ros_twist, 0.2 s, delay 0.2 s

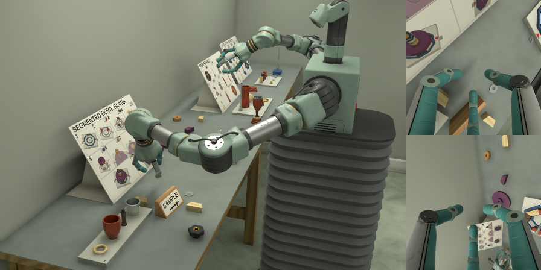R 524 -351 340, 81 11 -58, -50 65 -58, 44, tips 0 -30 147, 26 15 147, -26 15 146. L 575 288 99, 3 -45 -89, -23 -87 43, 48, tips 0 32 147, 28 -16 147, -27 -16 147. Base. Camera -27 1539 778, 30 -88 -37, -95 -32 1

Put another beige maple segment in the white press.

right_twist: {linear: {x: 0.000, y: 0.000, z: 0.000}, angular: {x: 0.00, y: 0.00, z: 0.00}}
right_gripper: {position: 0.045}
right_thumb: {thumb_x: 0.000, thumb_y: 0.000, thumb_z: 0.000}
right_index: {index_x: 0.000, index_y: 0.000, index_z: 0.000}
right_middle: {middle_x: 0.000, middle_y: 0.000, middle_z: 0.000}
left_twist: {linear: {x: 0.017, y: 0.142, z: -0.022}, angular: {x: 0.54, y: 0.10, z: 0.29}}
left_gripper: {position: 0.049}
left_thumb: {thumb_x: 0.000, thumb_y: 0.000, thumb_z: 0.000}
left_index: {index_x: 0.000, index_y: 0.000, index_z: 0.000}
left_middle: {middle_x: 0.000, middle_y: 0.000, middle_z: 0.000}
cmd_vel: {linear: {x: 0.000, y: 0.000}, angular: {z: 0.00}}
